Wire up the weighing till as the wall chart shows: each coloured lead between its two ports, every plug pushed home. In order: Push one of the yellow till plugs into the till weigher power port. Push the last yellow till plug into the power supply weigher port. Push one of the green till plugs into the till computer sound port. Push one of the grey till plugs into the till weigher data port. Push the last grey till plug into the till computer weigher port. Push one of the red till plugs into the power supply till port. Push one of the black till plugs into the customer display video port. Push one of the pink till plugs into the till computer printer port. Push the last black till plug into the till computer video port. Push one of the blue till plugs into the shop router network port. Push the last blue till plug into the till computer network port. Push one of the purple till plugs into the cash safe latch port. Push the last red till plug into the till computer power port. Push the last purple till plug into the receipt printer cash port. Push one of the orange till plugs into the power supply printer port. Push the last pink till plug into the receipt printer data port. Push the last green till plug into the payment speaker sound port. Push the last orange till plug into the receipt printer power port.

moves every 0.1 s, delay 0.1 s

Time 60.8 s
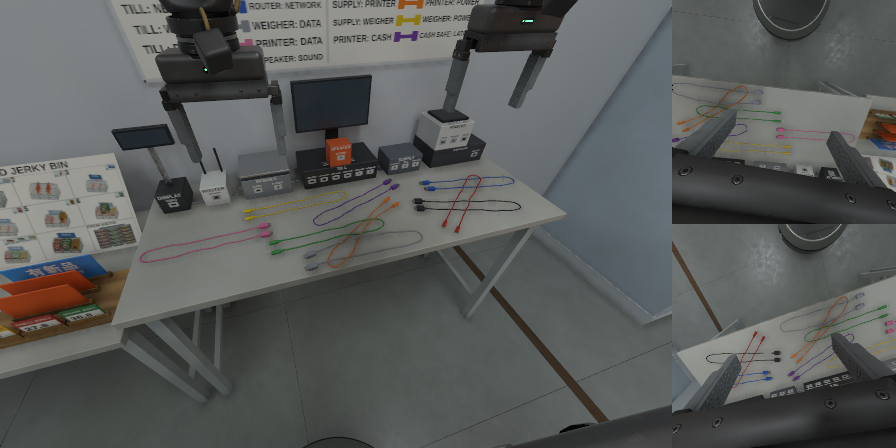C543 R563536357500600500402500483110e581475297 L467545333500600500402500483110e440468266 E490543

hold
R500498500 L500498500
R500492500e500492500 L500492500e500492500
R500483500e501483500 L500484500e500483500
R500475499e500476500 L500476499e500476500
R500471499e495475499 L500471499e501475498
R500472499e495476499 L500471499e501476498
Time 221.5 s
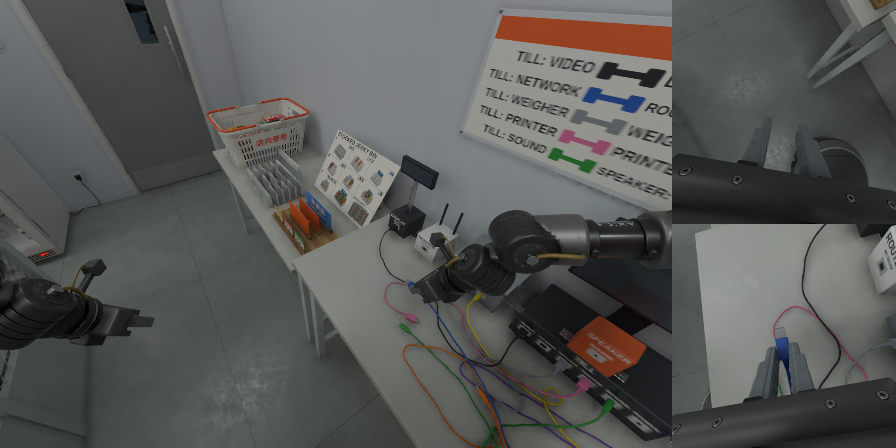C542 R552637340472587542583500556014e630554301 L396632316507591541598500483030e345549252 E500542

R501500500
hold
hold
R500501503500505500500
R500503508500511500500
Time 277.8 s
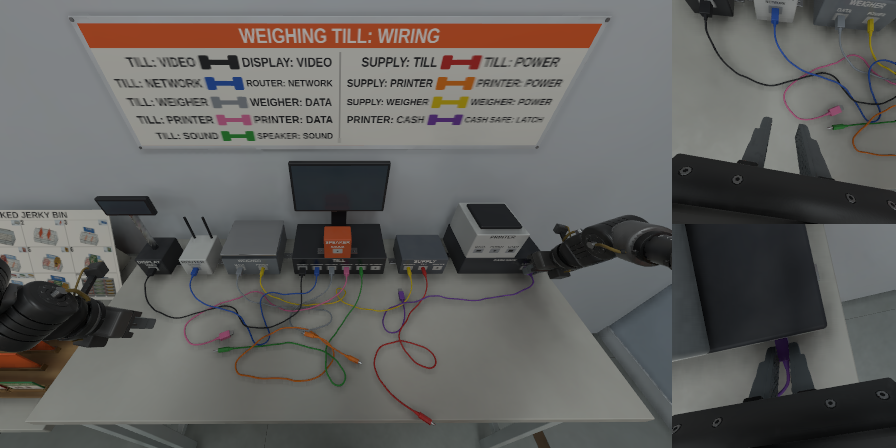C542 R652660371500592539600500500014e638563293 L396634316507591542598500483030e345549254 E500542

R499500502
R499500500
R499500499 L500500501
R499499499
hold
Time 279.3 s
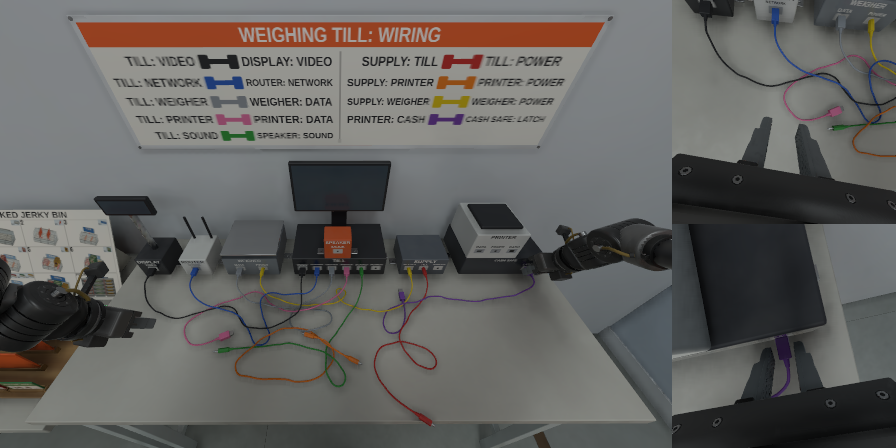C542 R652660369500591541600500499025e640562289 L396634316507591541598500483030e345549253 E500542

R499484485500505500500
R495480478500510500497
R485481471500515500500
R475485468500518500500
R467490468500520500500
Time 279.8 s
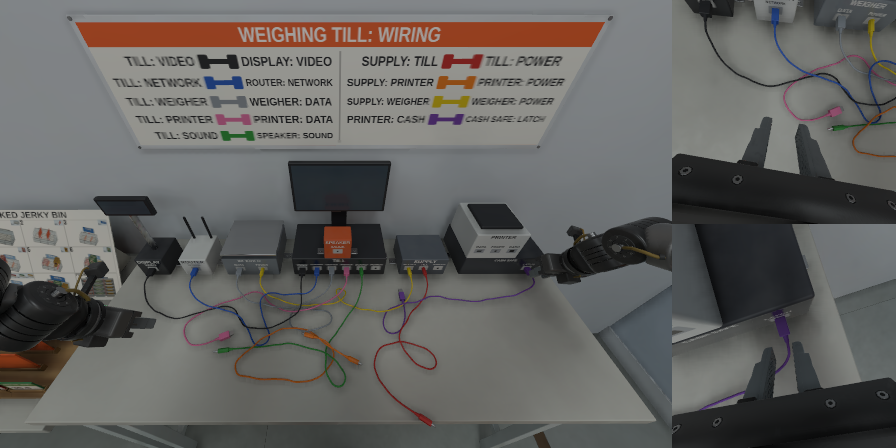C542 R650653361505591541599500488022e647556280 L396634316507591541598500483030e344549253 E500542

R464494469499520500500
R462497469499520500500
R462498470499521500500e496498509
R461500470500521500500e492497517
R461500471500521500500e486499524
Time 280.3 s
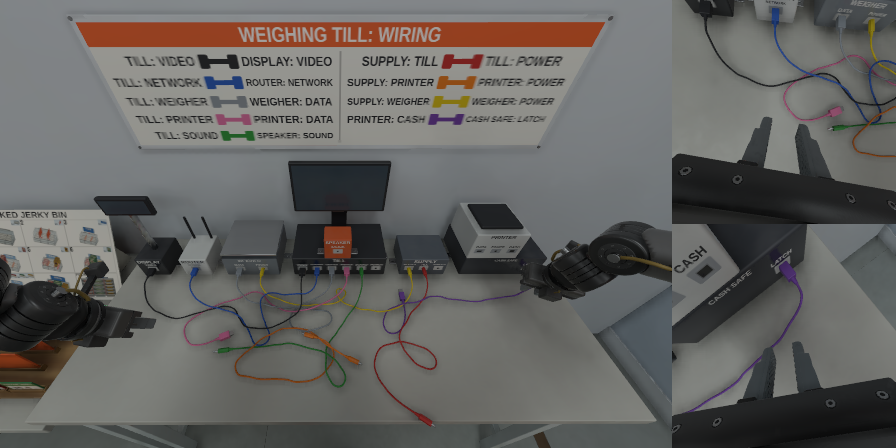C542 R633650345519591537589500455022e650554275 L396634316507591541598500483030e345549253 E500542

R460501470499520500500e480501530
R460501471499520500500e475502536
R460501471499521500500e469501541
R460501471499521500500e461497546
R459502470499521500500e450488551 Le500501500
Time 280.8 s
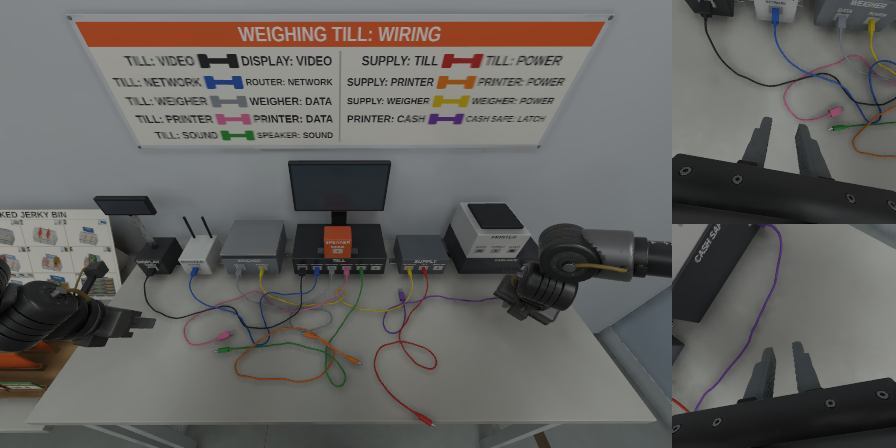C542 R614649331530591529569501428022e640554290 L396634316507591541598500483030e345549253 E500542

R459503470499521500500e439482553
R460501471499521500500e434481549
R460502470499521500500e430485543
R460501470498521499500e433492535
R459502470498521499500e435497528
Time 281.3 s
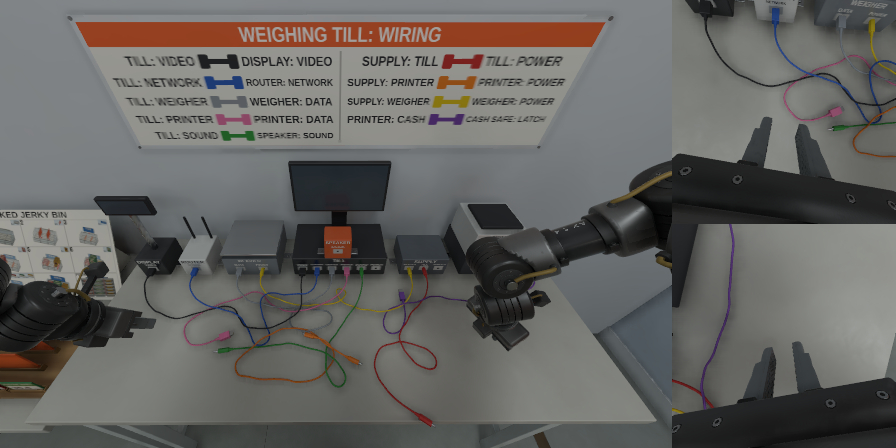C542 R594650317537591518540502408022e613547313 L396634316507591541598500483030e345550253 E500542

R458502470499521500500e435498523 Le501498501
R459502470499521500500e440501516
R458502470499521500500
R458504469499521500500
R459503470499520500500
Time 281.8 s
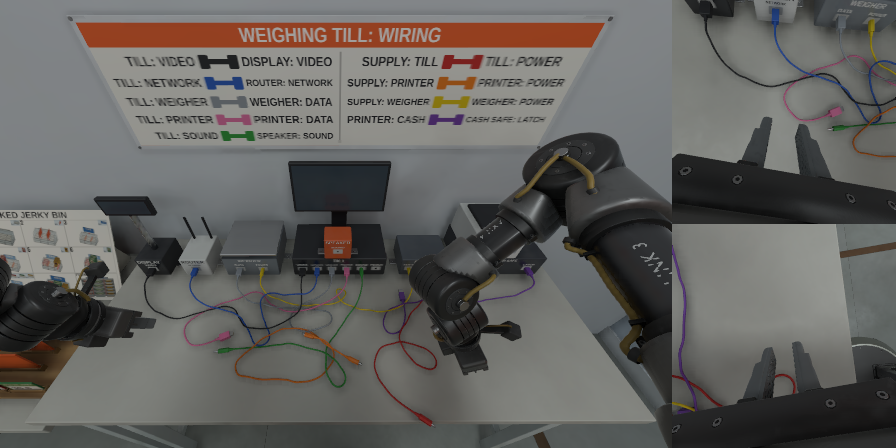C542 R574651302541591503506501400022e583547323 L396634316507591541598500483030e345549253 E500542

R459503470499520500500
R458504470500520500500
R459505471500521500500
R463506474500521500500
R469509477499520500500
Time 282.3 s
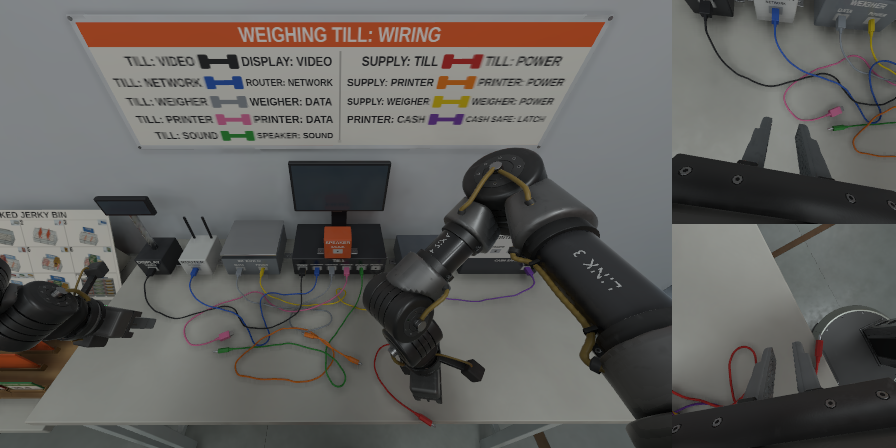C542 R553653288539591489472501404022e564554325 L396634316507591541598500483030e345549253 E500542

R480512485499517501500e493512499
R490514492500513501500e500512499
R497509498500508500500
hold
hold
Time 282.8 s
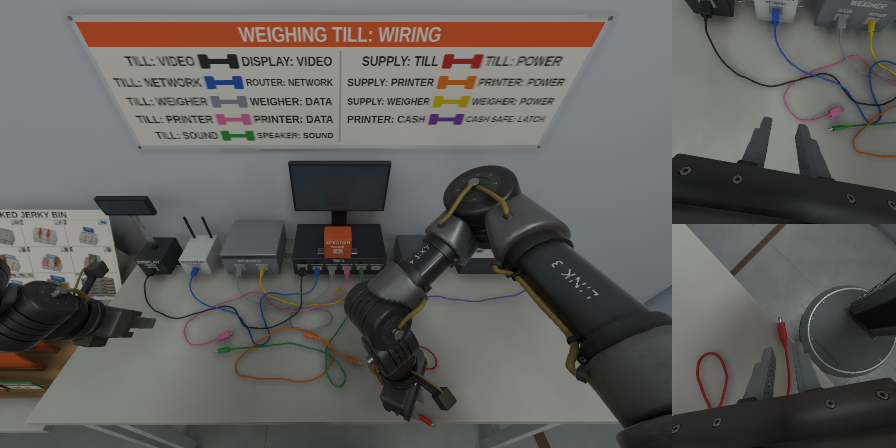C542 R544658281535591479448500415022e560560324 L396634316507591541598500483030e345549253 E500542

hold
R504503498
R508507495
R512512493
R513514493
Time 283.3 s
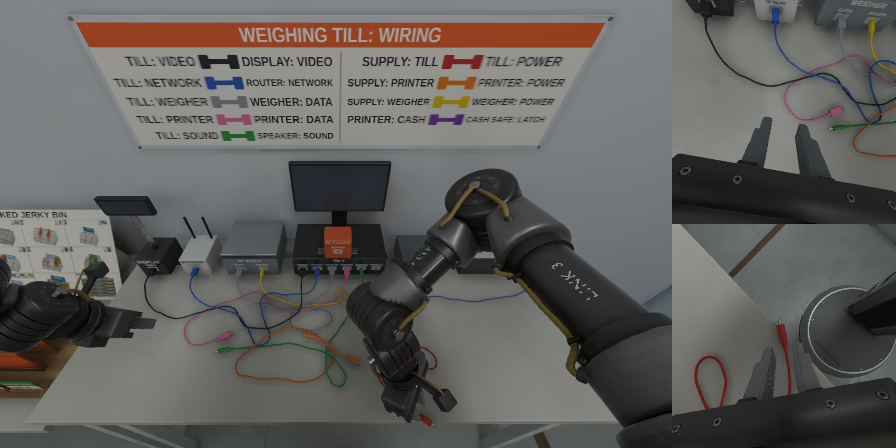C542 R545659280535591479448500415022e561561324 L396634316507591541598500483030e345549253 E500542

R510516495500501501500
R506516497
R502513499
R500509499
R500505500
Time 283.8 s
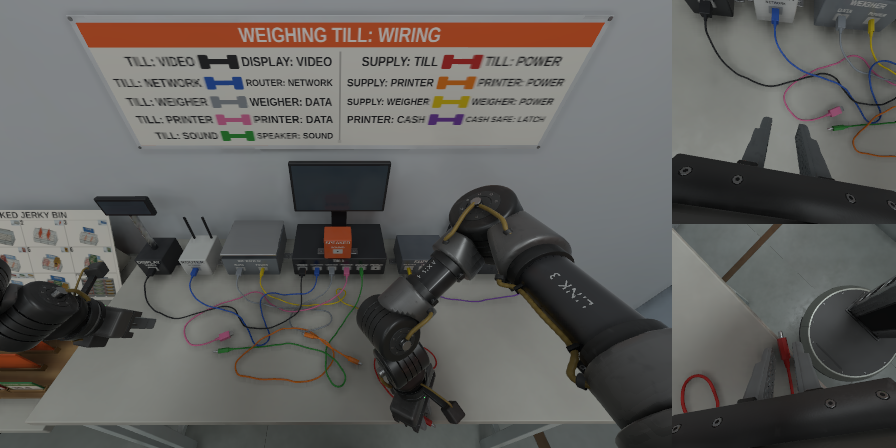C542 R549666278534591478447500415022e565568323 L396634316507591541598500483030e344549253 E500542

hold
hold
R500500500500500500478
hold
hold
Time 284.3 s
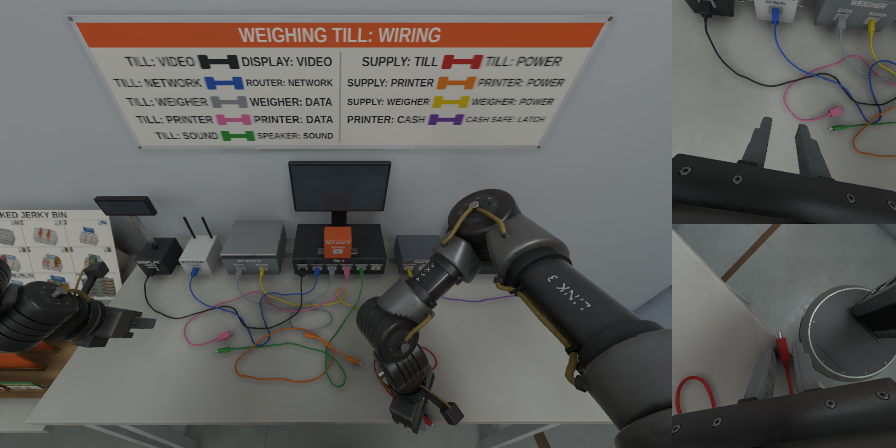C542 R549668278534591478447500415014e565569323 L396634316507591541598500483030e345549253 E500542

hold
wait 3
R500496500
R500491500500499500500
R501485501501495500500
R501481503500490500500
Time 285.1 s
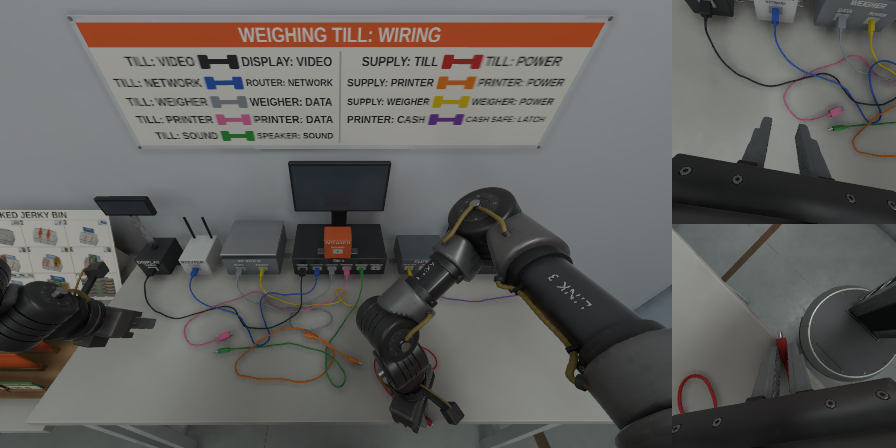C542 R549666278534591478447500415011e564568323 L396634316507591541598500483030e345549253 E500542

R499479508500485499500
R497479515500482499500
R496483523500480500500e484475501
R496489527500479500500e482473500
R496493530500479500500e480473500
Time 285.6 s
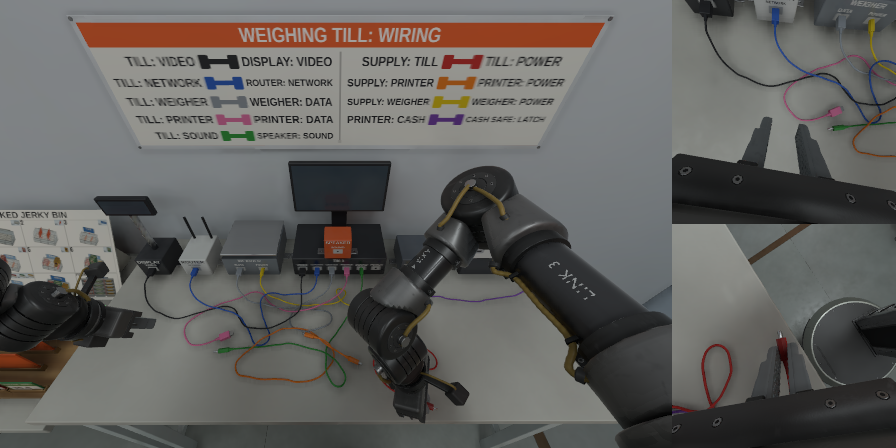C542 R548657284539591488470500405011e558558324 L396634316507591541598500483030e345549253 E500542

R495495530500480500500e484478498
R494496531500480500500
R495498531501480500500
R495498531501480500500
R495499531501480500500
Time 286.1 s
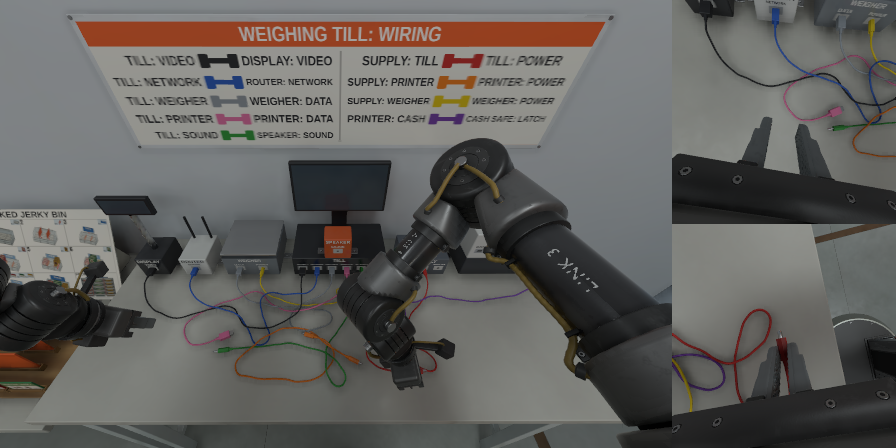C542 R546654299541591502505500400011e552549323 L396634316507591541598500483030e345549253 E500542

R494499531500479500500
R493500531500479500500
R493500531500480500500
R494500531501480500500
R494500531501480501500
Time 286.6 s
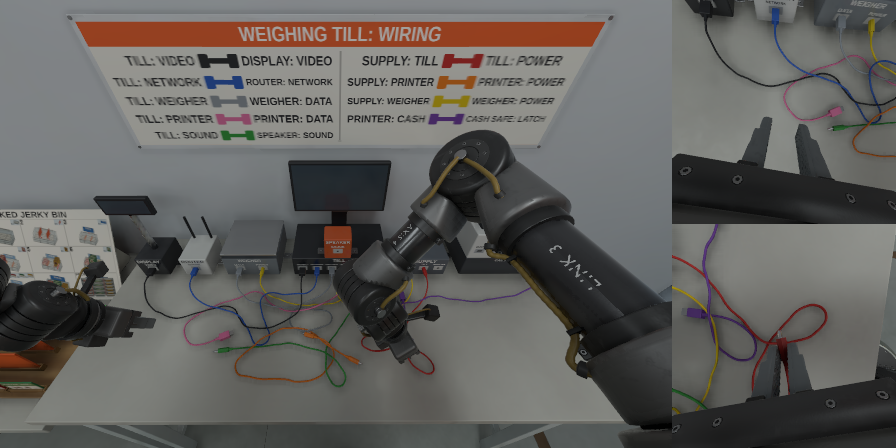C542 R542654314538591516539500408011e551546323 L396634316507591541598500483030e345549253 E500542

R494500530500480501500
R493500530500480500500
R493500530500479500500e513503502
R493501531501479500500e516503502
R494502530500479501500e521506503 Le500499501
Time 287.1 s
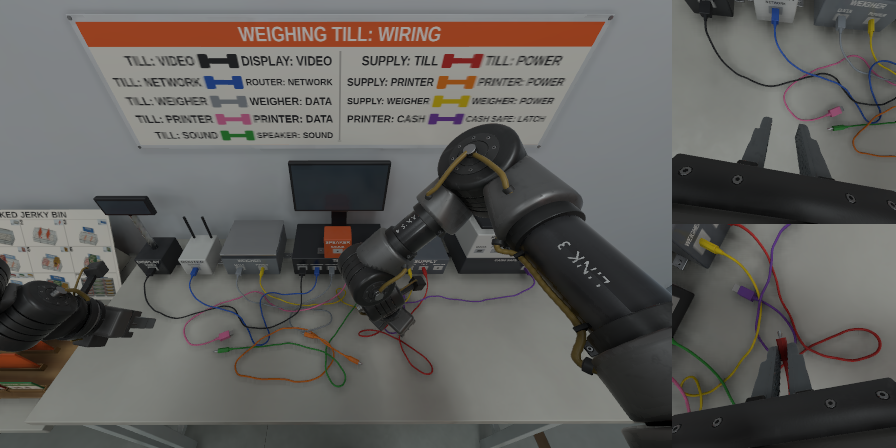C542 R539654329530591527568500426011e555544324 L396634316507591541598500483030e345549253 E500542

R494502530500480501500e523509503
R493502529500480501500e526510502
R493504529501480500500e525515501
R493505529501479500500e525515501
R494506529501479500500e526514501
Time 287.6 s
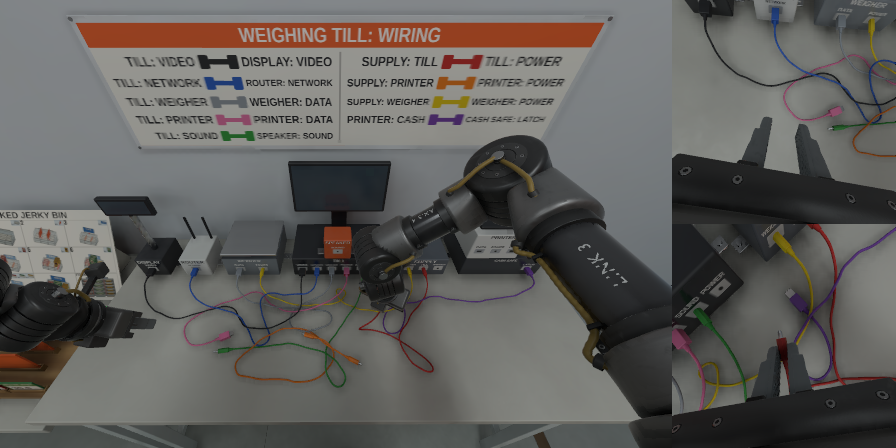C542 R536656344519591536589500454011e566549325 L396634316507591541598500483030e344549253 E500542

R496509528500479501500e525512499
R497509523500479501500e525512498
R498508518501480500500e523512498
R498507511501483500500e519510498
R498504508500487500500
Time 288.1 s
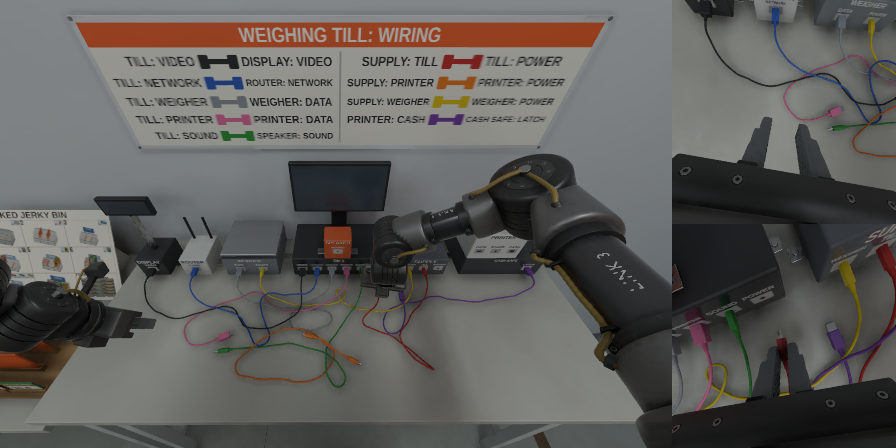C542 R534659356507591540599500484011e577556324 L396634316507591541598500483030e345549253 E500542

R498502504500492501500
hold
hold
hold
R500500505
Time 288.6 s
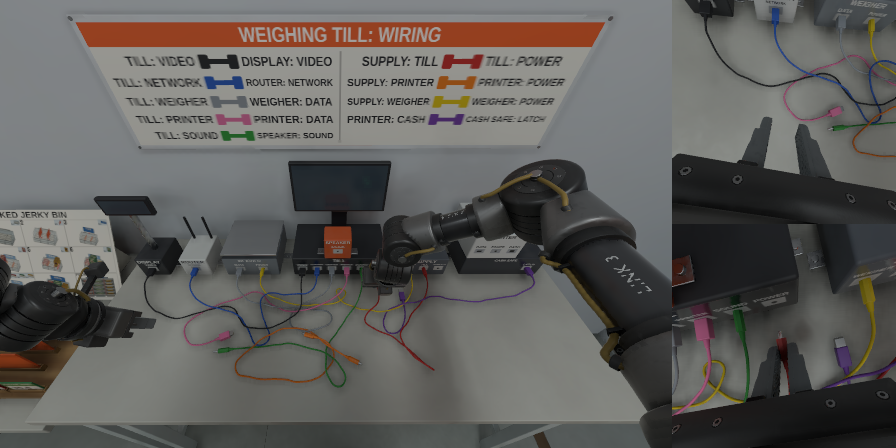C542 R533660359500591541600500500011e581557323 L396634316507591541598500483030e345549253 E500542

R501500510
R500500515
R500500517
R500500515
R500500511
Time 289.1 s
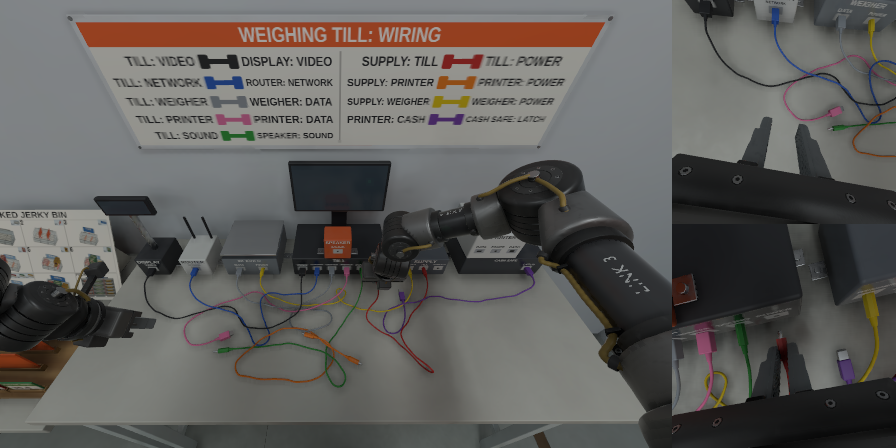C542 R533661364500591541600500500011e580557323 L396634316507591541598500483030e345549253 E500542

R500500507
R500500506
R500500505
R500500506
R500500507
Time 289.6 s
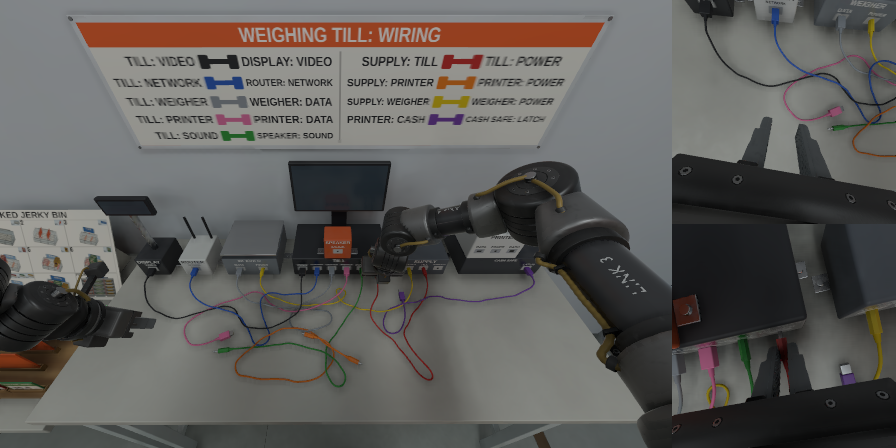C542 R534661368500591541600500500011e579558324 L396634316507591541598500483030e345549253 E500542

R500500509
R500500510
R500500511501500500500
R500500513
R500500512
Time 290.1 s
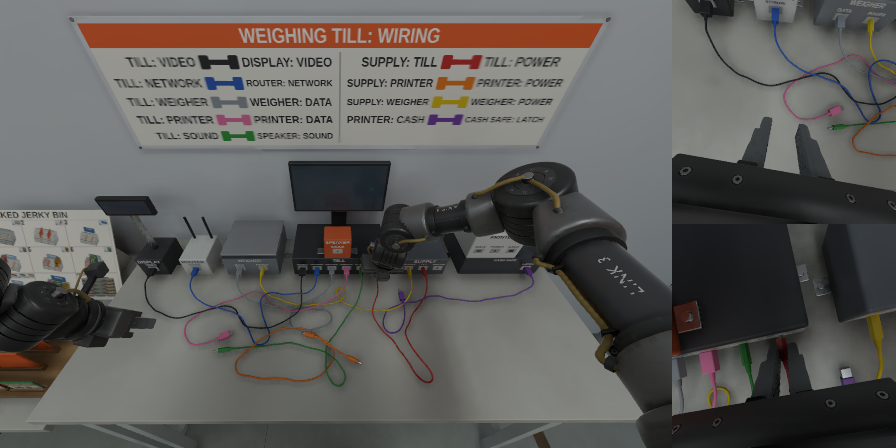C542 R534661370500592540600500500011e578558324 L396634316507591542598500483030e345549254 E500542

R500500511
R500500510
R500500507
R500500503
R500500501
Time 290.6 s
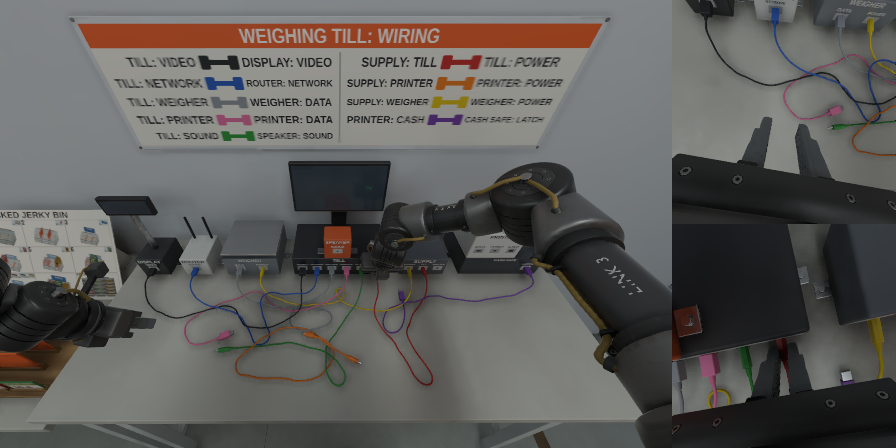C542 R534661370500592539600500500011e578558325 L396634316507591542598500483030e344549254 E500542

R500500499
R500500498
hold
hold
R499500499500500500511
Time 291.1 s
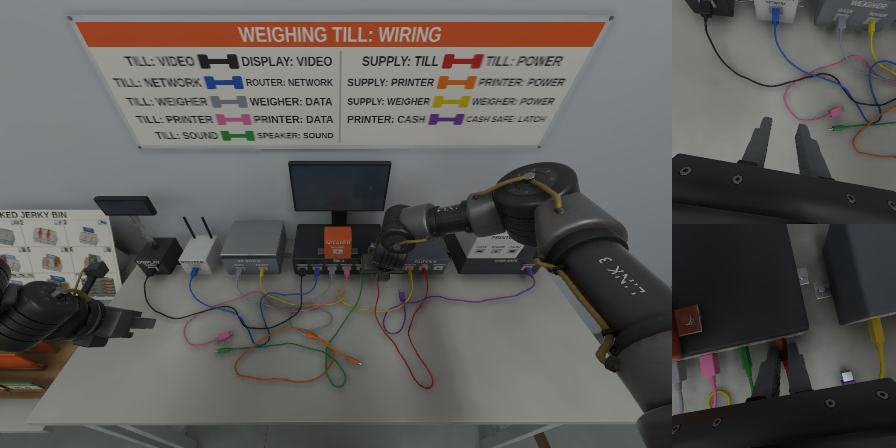C542 R534661369500591541600500500011e579558323 L396634316507591541598500483030e345549253 E500542

hold
hold
hold
R501499499
R501496496
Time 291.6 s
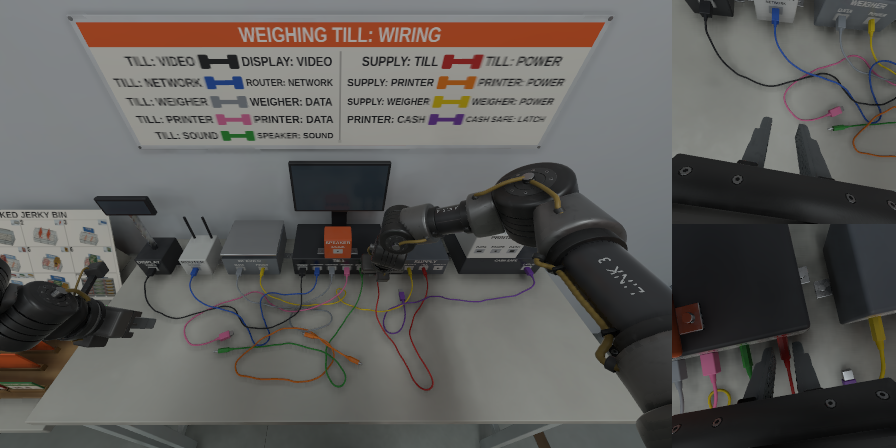C542 R533661369500591541600500500022e579558324 L396634316507591541598500483030e345549253 E500542

R501490492
R501483485
R502478480502501500504
R510478473503501500500e514479499
R519482468503502500500
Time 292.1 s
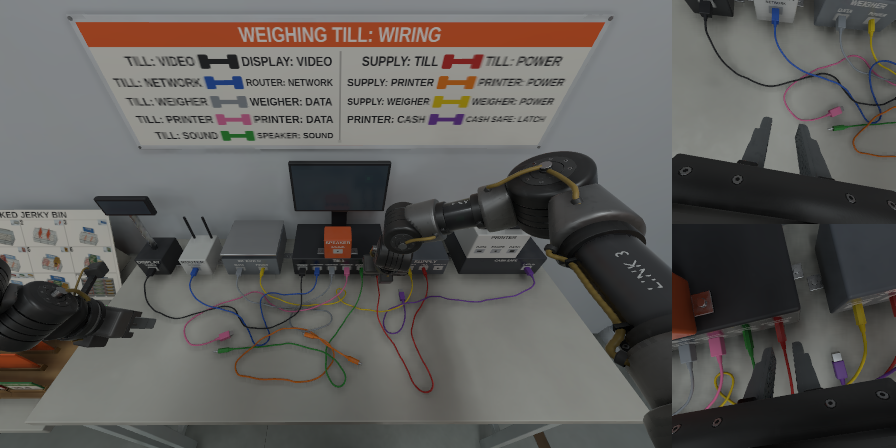C542 R534655364500591542600500499022e582554323 L396634316507591541598500483030e345549253 E500542

R529490467503502500500
R535501470503502500500
R534510476503502500500e534515490
R527516482503502500500e529524490
R516518489503501499500e518525494
